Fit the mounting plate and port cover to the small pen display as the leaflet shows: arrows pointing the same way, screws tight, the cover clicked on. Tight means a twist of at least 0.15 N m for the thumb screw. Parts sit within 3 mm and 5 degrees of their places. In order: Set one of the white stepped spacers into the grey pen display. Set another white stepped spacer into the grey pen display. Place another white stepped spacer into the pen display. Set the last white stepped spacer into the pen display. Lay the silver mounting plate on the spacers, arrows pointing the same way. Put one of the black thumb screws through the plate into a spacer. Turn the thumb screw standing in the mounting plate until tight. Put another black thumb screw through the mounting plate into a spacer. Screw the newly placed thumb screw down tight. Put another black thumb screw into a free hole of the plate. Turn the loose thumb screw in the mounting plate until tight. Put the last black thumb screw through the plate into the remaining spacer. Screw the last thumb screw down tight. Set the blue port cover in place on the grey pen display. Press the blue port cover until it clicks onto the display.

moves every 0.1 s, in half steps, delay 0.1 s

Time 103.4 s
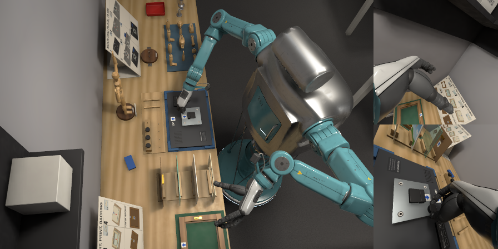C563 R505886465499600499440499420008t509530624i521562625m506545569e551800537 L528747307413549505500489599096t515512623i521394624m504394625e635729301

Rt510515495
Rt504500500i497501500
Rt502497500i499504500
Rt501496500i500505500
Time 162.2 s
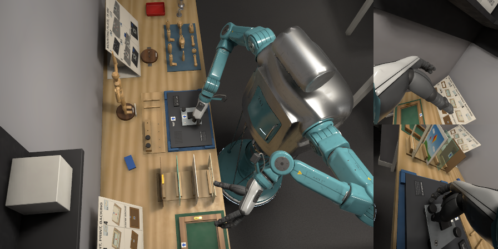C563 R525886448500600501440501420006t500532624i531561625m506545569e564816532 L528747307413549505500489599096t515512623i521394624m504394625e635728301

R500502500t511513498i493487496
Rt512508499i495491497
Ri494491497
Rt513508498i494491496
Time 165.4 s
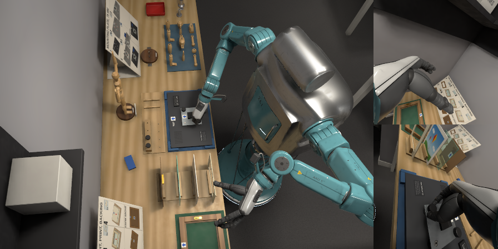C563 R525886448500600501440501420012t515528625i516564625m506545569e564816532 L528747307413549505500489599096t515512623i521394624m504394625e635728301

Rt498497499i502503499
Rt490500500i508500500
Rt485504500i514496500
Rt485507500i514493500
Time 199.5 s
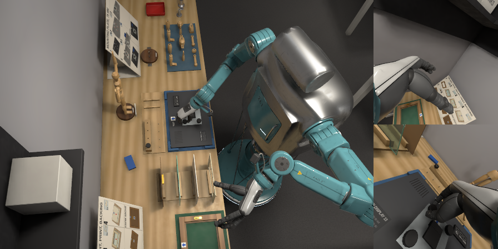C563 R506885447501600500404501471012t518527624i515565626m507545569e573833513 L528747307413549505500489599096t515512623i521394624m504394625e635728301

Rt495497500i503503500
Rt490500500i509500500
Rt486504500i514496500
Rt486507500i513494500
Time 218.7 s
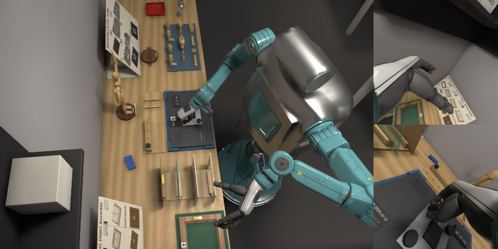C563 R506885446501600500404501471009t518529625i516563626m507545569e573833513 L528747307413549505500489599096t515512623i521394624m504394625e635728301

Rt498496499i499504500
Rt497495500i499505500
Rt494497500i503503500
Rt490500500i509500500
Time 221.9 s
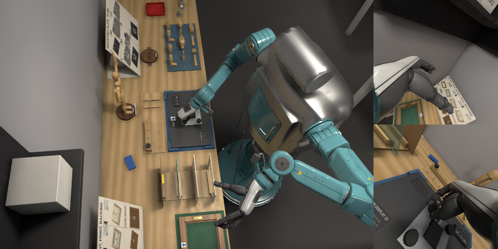C563 R506886446501600500404501471005t508531626i527557626m507545569e573833513 L528747307413549505500489599096t515512623i521394624m504394625e635728301

Rt508512496
Rt509513495i494490495
Rt509514495i494489495
Rt508514495
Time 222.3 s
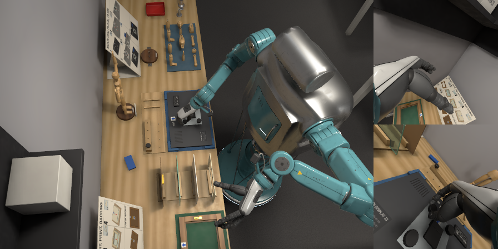C563 R506886446501600500404501471009t513529625i522561626m507545569e573833513 L528747307413549505500489599096t515512623i521394624m504394625e635728301

Rt507515495i496487496
Ri498487496
Rt499499499i497502500
Rt497496500i498505500
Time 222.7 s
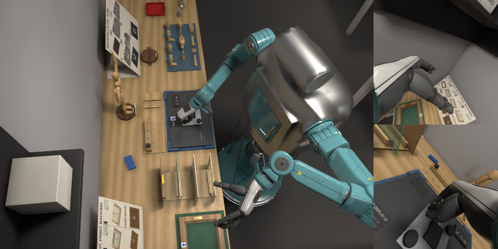C563 R506886446500600500404500471010t519528625i516563626m507545569e573833513 L528747307413549505500489599096t515512623i521394624m504394625e635728301

Rt496495500i499505500
Rt493497500i504503500
Rt489501500i510500500
Rt486505500i514495500
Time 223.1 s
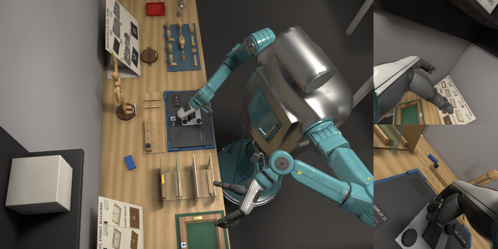C563 R506886447501600500404501471016t511524625i520567626m507545569e573833513 L528747307413549505500489599096t515512623i521394624m504394625e635728301

Rt487507500i512493500
Rt493509499i505492499
Rt500512498i497489498
Rt505515497i493486496
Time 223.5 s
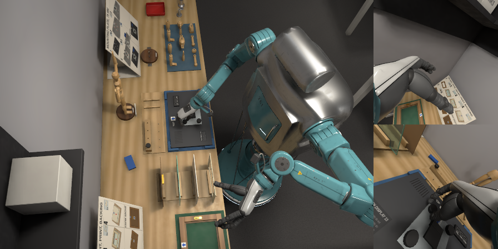C563 R506886446501600500404501472005t506531626i530558625m507545569e573833512 L528747307413549505500489599096t515512623i521394624m504394625e635728301

Rt508512498
Ri494491497
Rt508511497i494491496
Rt509511497i494491496
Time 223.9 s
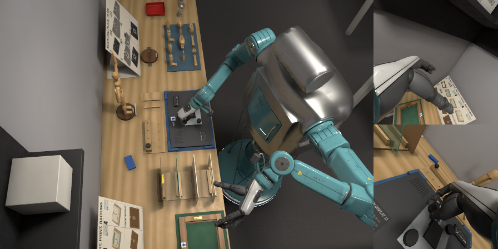C563 R506886446501600500404501471005t508531626i527558626m507545569e573833513 L528747307413549505500489599096t515512623i521394624m504394625e635728301

Rt509512496i494490495
Rt509513495i494489495
Rt508514495i494489495
Rt507515495i495488496
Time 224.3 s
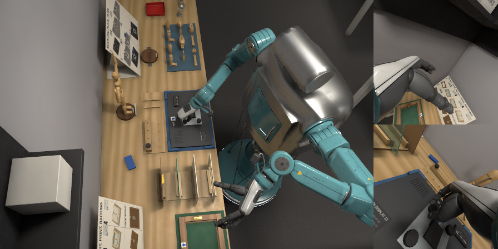C563 R506886446501600500404501471009t514529625i521561626m507545569e573833513 L528747307413549505500489599096t515512623i521394624m504394625e635728301

Rt506515495
Rt500500499i497501500
Rt497497499i498503500
Rt497495500i499505500
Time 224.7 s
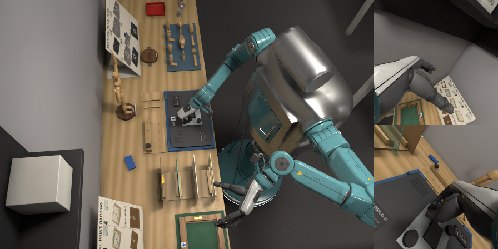C563 R506886446501600500404501471012t518527624i516564626m507545569e573833513 L528747307413549505500489599096t515512623i521394624m504394625e635728301

Rt495497500i502504500
Rt491499500i508501500
Rt486503500i512497500
Rt486507500i513493500
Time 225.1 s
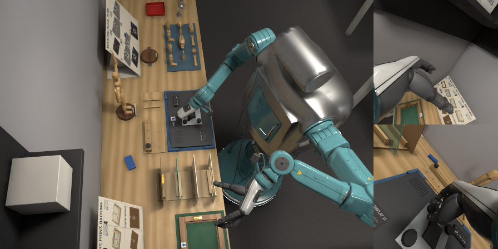C563 R506886447501600500404501471015t509525625i523567626m507545569e573833513 L528747307413549505500489599096t515512623i521394624m504394625e635728301

Rt491508500i508493500
Rt497511499i500490499
Rt503514498i494487497
Rt506516496i492486495
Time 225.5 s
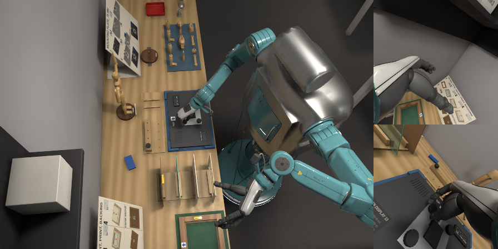C563 R506886446501600500404501472004t506531626i529557626m507545569e573833512 L528747307413549505500489599096t515512623i521394624m504394625e635728301

Rt508511498i495490497
Rt509511497i495491496
Ri495491496
Rt509512496i494491495
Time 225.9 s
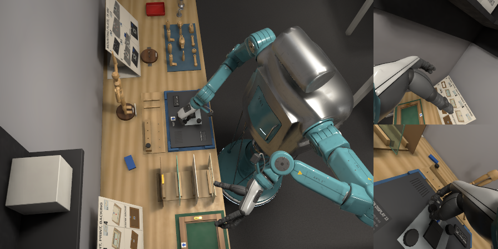C563 R506886446501600500404501471006t508531626i526558626m507545569e573833513 L528747307413549505500489599096t515512623i521394624m504394625e635728301

Rt509513495i494490495
Rt509513495i494489495
Rt508514495i495488496
Ri496487496
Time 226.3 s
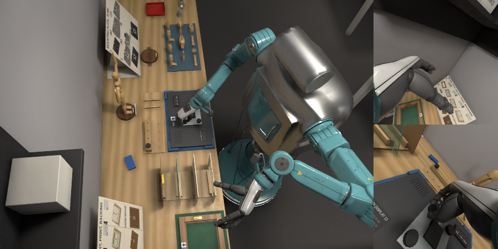C563 R506886446501600500404501471009t516529625i520562626m507545569e573833513 L528747307413549505500489599096t515512623i521394624m504394625e635728301

Rt504515495
Rt498498500i497502500
Rt497495500i498505500
Rt496495500i500505500
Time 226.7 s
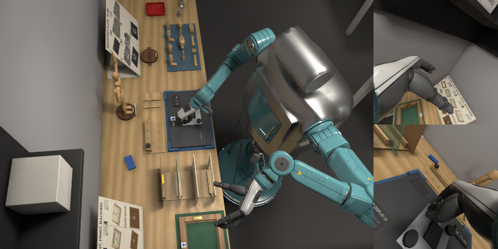C563 R506886447500600500404501471013t518527625i515565626m507545569e573833513 L528747307413549505500489599096t515512623i521394624m504394625e635728301

Rt492498500i505503500
Rt488502500i511499500
Rt485506500i513495500
Rt489508499i511493499
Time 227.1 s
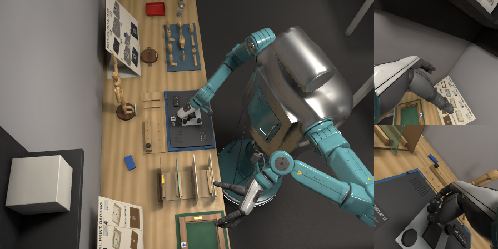C563 R506886447501600500404501471014t508526625i526566626m507545569e573833513 L528747307413549505500489599096t515512623i521394624m504394625e635728301

Rt494509499i503491499
Rt501512498i496488498
Rt506515497i493486496
Rt508511498i494490497
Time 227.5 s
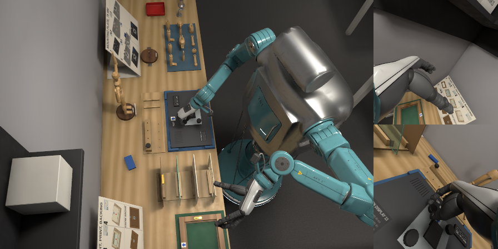C563 R506886446501600500404501472004t506532625i528557626m507545569e573833513 L528747307413549505500489599096t515512623i521394624m504394625e635728301

hold
Rt508511497i494491496
Rt508512497
Rt509512496i494490495
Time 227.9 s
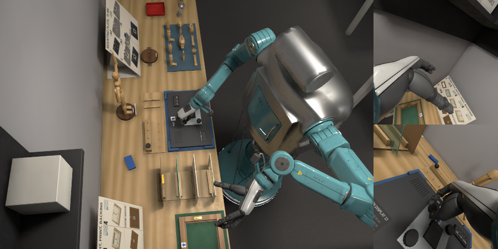C563 R506886446501600500404501471007t509530626i525559626m507545569e573833513 L528747307413549505500489599096t515512623i521394624m504394625e635728301

Rt509513495i494489495
Rt509514495i494488495
hold
Rt506516495i498487496
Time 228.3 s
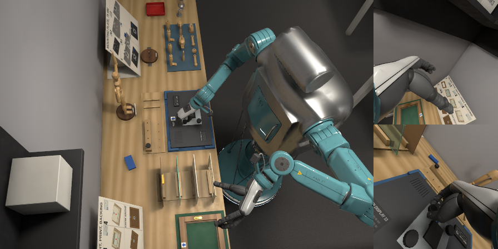C563 R506886446501600500404501471010t517528625i518562626m507545569e573833513 L528747307413549505500489599096t515512623i521394624m504394625e635728301

Rt499500499i497501500
Rt497497499i498504500
Rt496495499i499505500
Rt495497500i503503500
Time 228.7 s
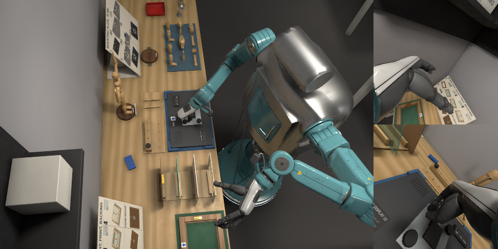C563 R506886447500600500404501471014t516526624i515566626m507545569e573833513 L528747307413549505500489599096t515512623i521394624m504394625e635728301

Rt490500500i509501500
Rt486504500i513496500
Rt486507500i513494500
Rt492508500i507492500
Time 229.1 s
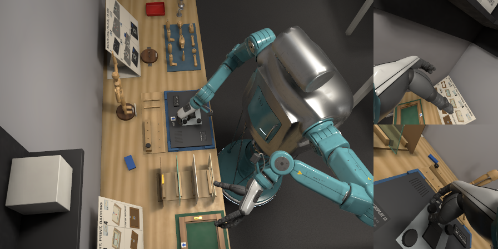C563 R506886446501600500404501471012t507527625i528564626m507545569e573833513 L528747307413549505500489599096t515512623i521394624m504394625e635728301

Rt499511499i499490498
Rt504514497i493486496
Rt506516497i492487496
Rt508511498i495491497
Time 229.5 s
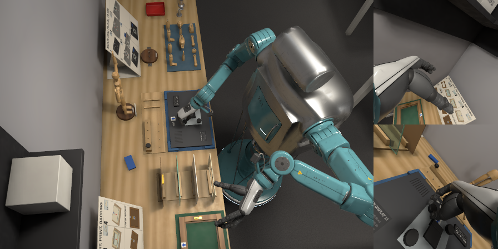C563 R506886446501600500404501471004t506532625i528557625m507545569e573833513 L528747307413549505500489599096t515512623i521394624m504394625e635728301

Ri495491497
Rt509511497i495491496
Rt509512496i494491495
Rt509513495i493490495
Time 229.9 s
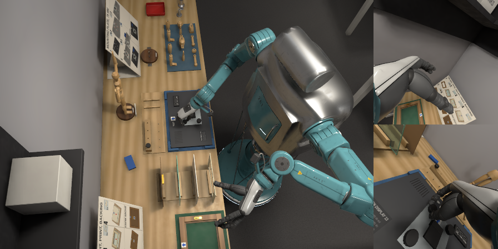C563 R506886446501600500404501471007t510530626i525559626m507545569e573833513 L528747307413549505500489599096t515512623i521394624m504394625e635728301

Rt509514495
Ri495488496
Rt506515495
R499500504
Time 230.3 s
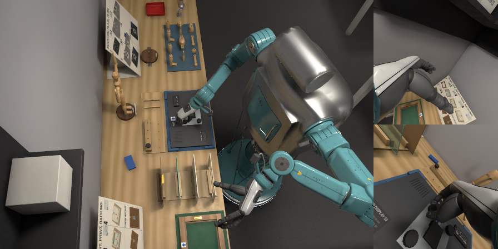C563 R506886446501600500404501471009t518529625i517562626m507545569e573833513 L528747307413549505500489599096t515512623i521394624m504394625e635728301

Rt498498499i498503500
Rt497495499i499506500
Rt495495500i501505500
Rt491498500i506502500
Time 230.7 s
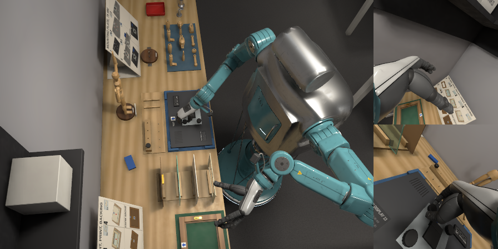C563 R506886447500600500404501471015t517525624i516567626m507545569e573833513 L528747307413549505500489599096t515512623i521394624m504394625e635728301

Rt487502500i512498500
Rt485506500i513494500
Rt490508500i509493500
Rt495510499i501491499
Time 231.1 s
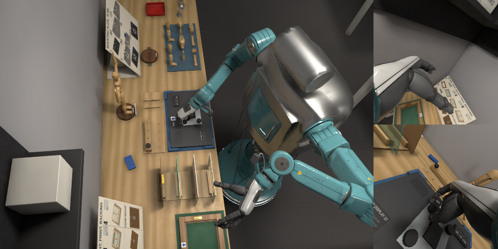C563 R506886446501600500404501471010t506529625i530563626m507545569e573833512 L528747307413549505500489599096t515512623i521394624m504394625e635728301

Rt502513498i495487497
Rt506515497i493486496
Rt508511498i495490497
Ri494491497
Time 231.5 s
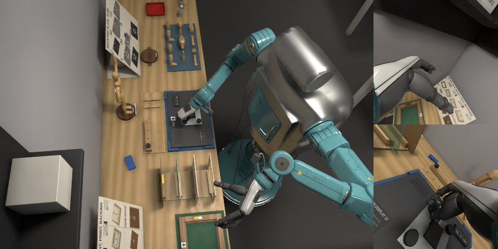C563 R506886446501600500404501471004t506532625i528557626m507545569e573833513 L528747307413549505500489599096t515512623i521394624m504394625e635728301

Rt508511497i494491496
Rt509512496i494490495
Rt509513496i494490495
Rt509513495i494489495
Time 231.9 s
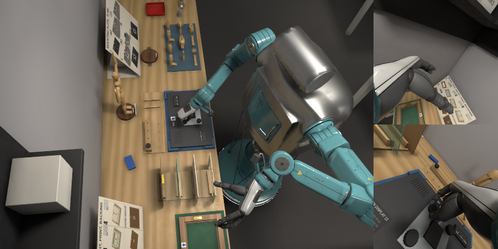C563 R506886446501600500404501471008t511530625i523560626m507545569e573833513 L528747307413549505500489599096t515512623i521394624m504394625e635728301

Rt509514495
Rt507515495i497487496
Ri498486496
Rt499499499i497502500
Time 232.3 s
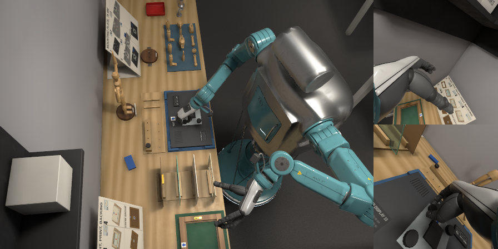C563 R506886446501600500404501471009t519529625i517563626m507545569e573833513 L528747307413549505500489599096t515512623i521394624m504394625e635728301

Rt497496500i498505500
Rt496495500i500505500
Rt493497500i504503500
Rt489501500i510499500
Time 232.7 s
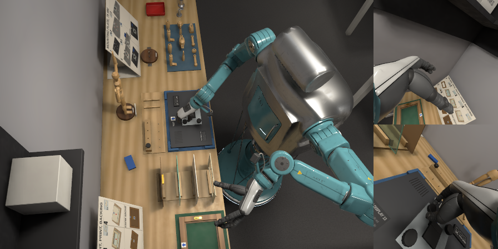C563 R506886447500600500404501471016t515525625i516567626m507545569e573833513 L528747307413549505500489599096t515512623i521394624m504394625e635728301

Rt485505500i513495500
Rt487507500i512493500
Rt493509499i505492499
Rt500512498i497489498
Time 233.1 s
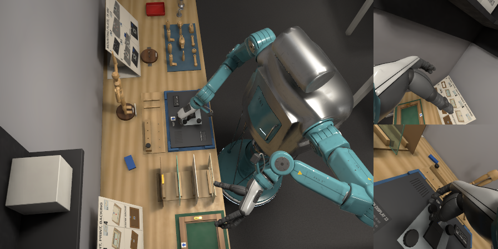C563 R506886446501600500404501471008t505530626i531561626m507545569e573833512 L528747307413549505500489599096t515512623i521394624m504394625e635728301

Rt505515497i493486496
Rt508512498i494490497
hold
Rt508511497i494491496
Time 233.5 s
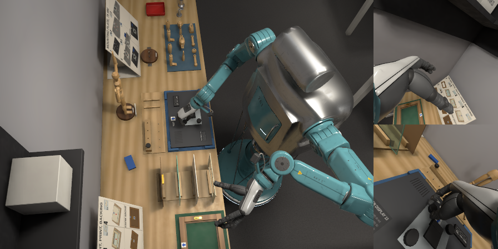C563 R506886446501600500404501471004t507531626i528557626m507545569e573833513 L528747307413549505500489599096t515512623i521394624m504394625e635728301

Rt508511497
Rt509512496i494490496
Rt509513495i494489495
Rt509514495i494489495
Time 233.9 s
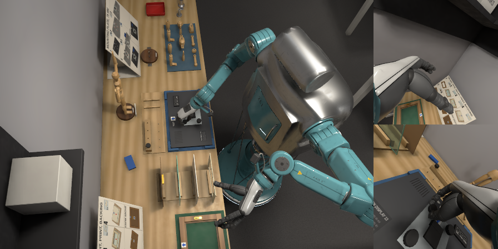C563 R506886446501600500404501471008t512529625i523560626m507545569e573833513 L528747307413549505500489599096t515512623i521394624m504394625e635728301

Ri495488495
Rt506515495i497487496
Rt499500499i496501500
Rt498497499i498504500
